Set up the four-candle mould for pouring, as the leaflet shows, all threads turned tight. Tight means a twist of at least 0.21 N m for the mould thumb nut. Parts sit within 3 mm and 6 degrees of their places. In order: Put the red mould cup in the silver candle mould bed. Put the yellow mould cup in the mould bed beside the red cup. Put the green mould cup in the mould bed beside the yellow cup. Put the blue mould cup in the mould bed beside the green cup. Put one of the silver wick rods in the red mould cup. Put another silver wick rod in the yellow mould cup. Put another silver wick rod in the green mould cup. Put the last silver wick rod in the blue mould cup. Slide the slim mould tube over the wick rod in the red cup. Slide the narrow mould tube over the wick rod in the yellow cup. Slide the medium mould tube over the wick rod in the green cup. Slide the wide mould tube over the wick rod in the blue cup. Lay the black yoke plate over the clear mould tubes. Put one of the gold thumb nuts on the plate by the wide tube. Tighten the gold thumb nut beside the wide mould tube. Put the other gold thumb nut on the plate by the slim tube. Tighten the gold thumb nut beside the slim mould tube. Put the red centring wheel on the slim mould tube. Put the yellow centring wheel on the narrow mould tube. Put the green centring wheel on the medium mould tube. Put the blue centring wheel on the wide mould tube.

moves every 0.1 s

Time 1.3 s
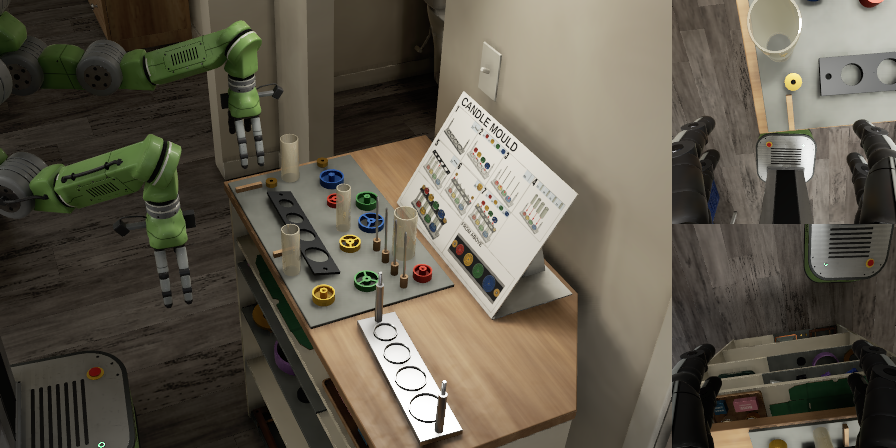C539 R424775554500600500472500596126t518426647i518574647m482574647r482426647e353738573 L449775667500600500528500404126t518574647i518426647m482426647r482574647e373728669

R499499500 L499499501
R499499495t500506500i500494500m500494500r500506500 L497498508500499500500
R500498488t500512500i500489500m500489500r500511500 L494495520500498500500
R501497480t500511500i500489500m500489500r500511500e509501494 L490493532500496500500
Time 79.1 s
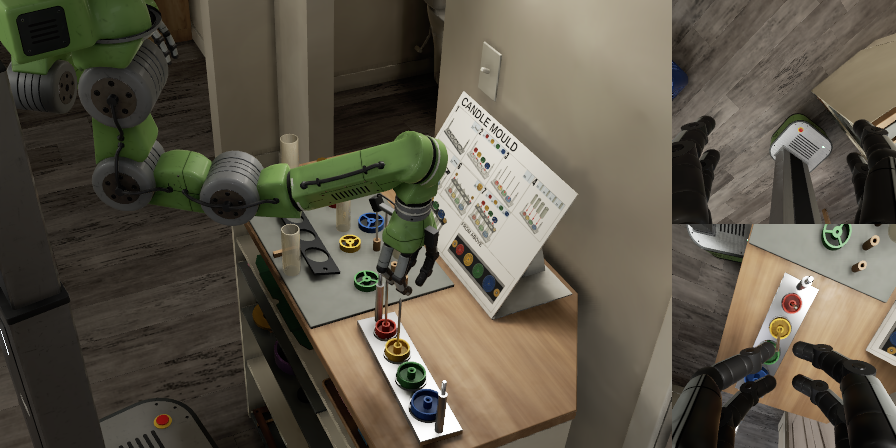C539 R531757533498600501565500576016t519484646i518516646m482516646r482484646e457713538 L384745720500600500595500468126t518574647i518426647m482426647r482574647e370709650

R494498541501464500500
R494501542501461499500
R493504542501460499500
R493504542501460499500
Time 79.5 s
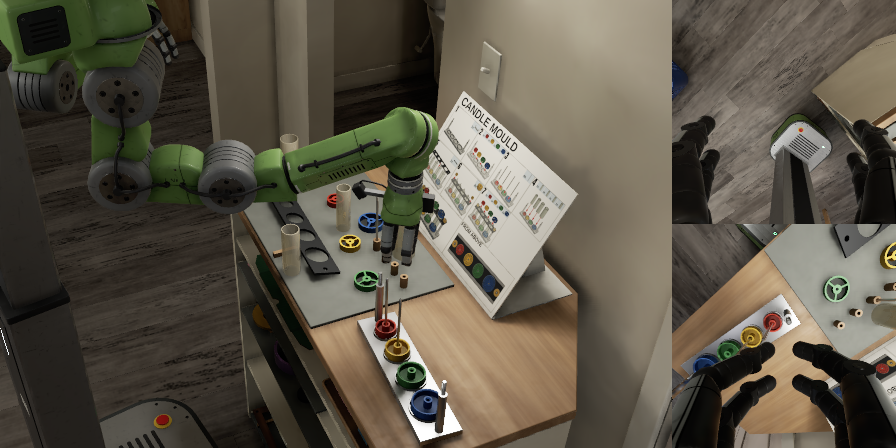C539 R529757551499600501516499599016t519484646i518516646m482516646r482484646e455712544 L384745721500600500595500468126t518574647i518426647m482426647r482574647e370709650

R493504542501459499500
R494503542501459499500
R494503541501460500500
R494502542501460500500
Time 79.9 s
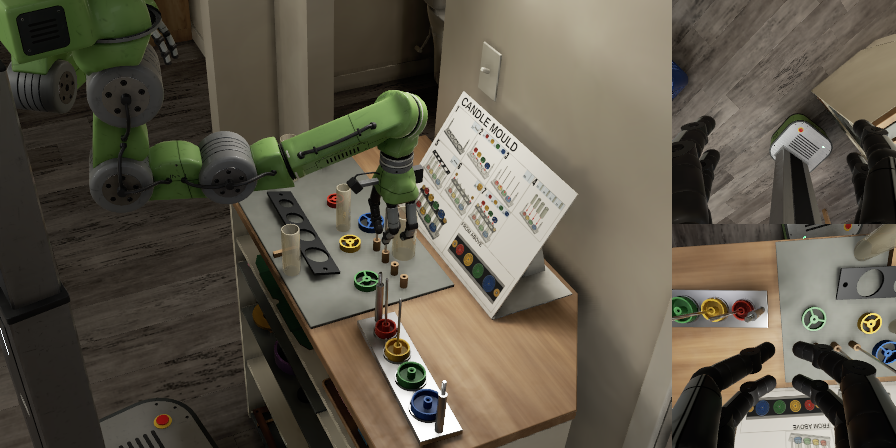C539 R526759569499600501457499590016t519484646i518516646m482516646r482484646e454712549 L384745720500600500595500468126t518574647i518426647m482426647r482574647e370709650

R494501542501460499500
R494501541501460499500
R494501541501460499500
R494502542500459499500
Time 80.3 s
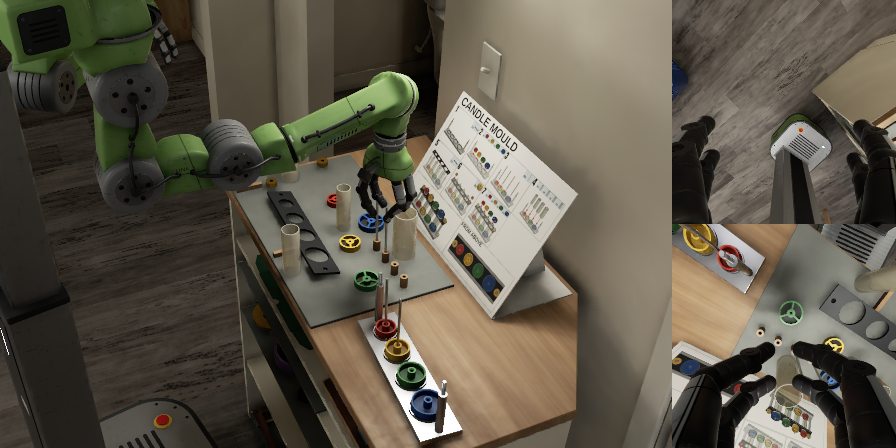C539 R524760587499600500414499551016t519484646i518516646m482516646r482484646e455709556 L384745721500600500595500468126t518574647i518426647m482426647r482574647e370709650

R494502542501460499500
R494503540501461499500
R494505538501463499500
R495507533501467499500
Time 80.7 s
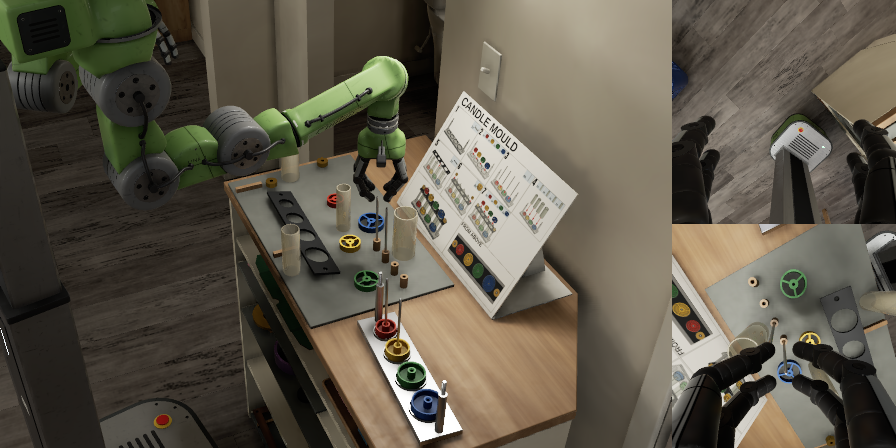C539 R522762604500600500400500496016t519484646i518516646m482516646r482484646e457707564 L384745721500600500595500468126t518574647i518426647m482426647r482574647e370709650

R496509527501473499500
R497507518501481499500
R498503507
hold
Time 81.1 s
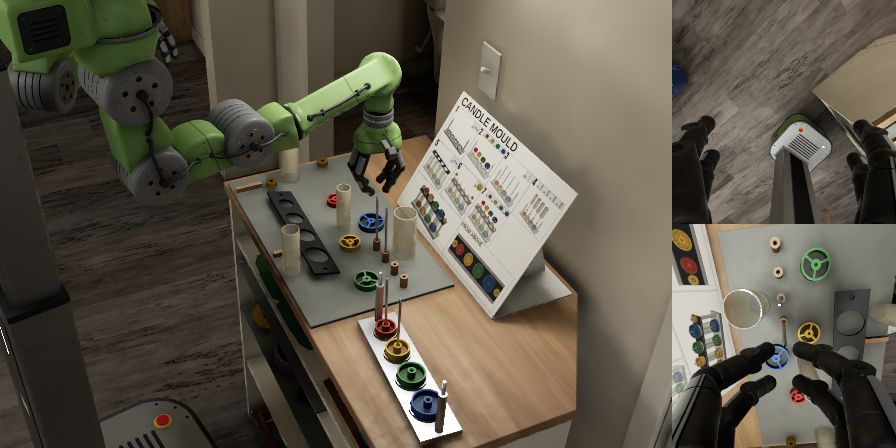C539 R521765613500600500405500468016t519484646i518516646m482516646r482484646e457707568 L384745721500600500595500468126t518574647i518426647m482426647r482574647e370709650

R500499498500500500500
hold
hold
R499500499
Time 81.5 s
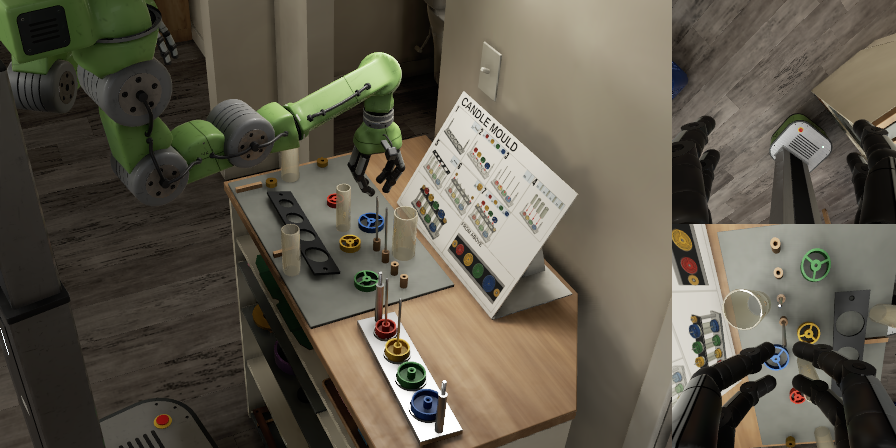C539 R521765613500600500405500467016t519484646i518516646m482516646r482484646e458707568 L384745721500600500595500468126t518574647i518426647m482426647r482574647e370709650

R499507499
R498520499
R498527499
R499526499
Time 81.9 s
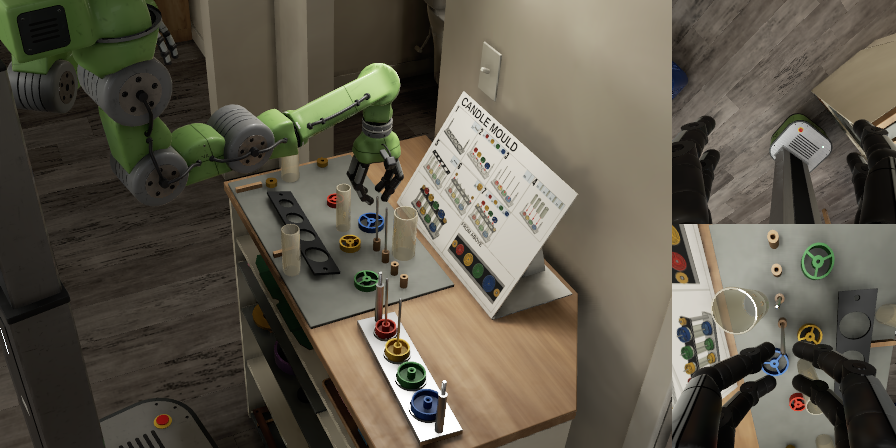C539 R520772613500600500405500467016t519484646i518516646m482516646r482484646e457711568 L384745721500600500595500468126t518574647i518426647m482426647r482574647e370709650

R500518499
R500508499
hold
hold
